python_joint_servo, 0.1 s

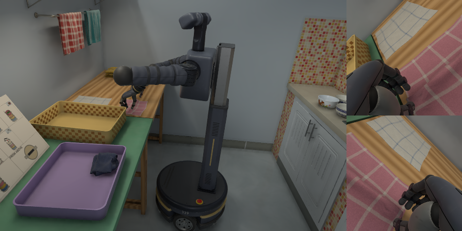R joints 61 42 -77 127 34 -83 68, 462 -87 47, 1 0 -100, 97 24 1, 25, tips 15 27 124, 21 67 125, 4 66 125, -13 67 122, -28 69 109. L joints 96 40 -116 133 39 -77 104, 439 116 47, 1 0 -100, -100 1 -1, 21, tips 15 -29 124, 21 -64 125, 4 -65 125, -12 -67 121, -28 -69 109. Torso joints 629. Base. Camera -124 1442 679, 18 -88 -43, -97 -23 5
right.servo_j([1.067, 0.727, -1.339, 2.224, 0.599, -1.448, 1.183])
right.gripper.move(0.025)
right.move_thumb(0.015, 0.027, 0.124)
right.move_index(0.021, 0.067, 0.125)
right.move_middle(0.004, 0.066, 0.125)
right.move_ring(-0.013, 0.067, 0.122)
right.move_little(-0.028, 0.069, 0.109)
left.servo_j([1.671, 0.704, -2.024, 2.323, 0.677, -1.338, 1.822])
left.gripper.move(0.021)
left.move_thumb(0.015, -0.029, 0.124)
left.move_index(0.021, -0.064, 0.125)
left.move_middle(0.004, -0.065, 0.125)
left.move_ring(-0.012, -0.067, 0.121)
left.move_little(-0.028, -0.069, 0.109)
torso.move(0.629)
base.move(0.000, 0.000, 0.000)

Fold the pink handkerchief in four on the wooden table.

right.servo_j([1.081, 0.725, -1.328, 2.223, 0.621, -1.454, 1.174])
right.move_thumb(0.015, 0.027, 0.125)
right.move_middle(0.004, 0.067, 0.125)
left.servo_j([1.688, 0.710, -2.011, 2.323, 0.704, -1.337, 1.806])
left.gripper.move(0.025)
left.move_thumb(0.015, -0.027, 0.124)
left.move_index(0.021, -0.067, 0.125)
left.move_middle(0.004, -0.067, 0.125)
left.move_ring(-0.012, -0.068, 0.121)
left.move_little(-0.028, -0.070, 0.109)
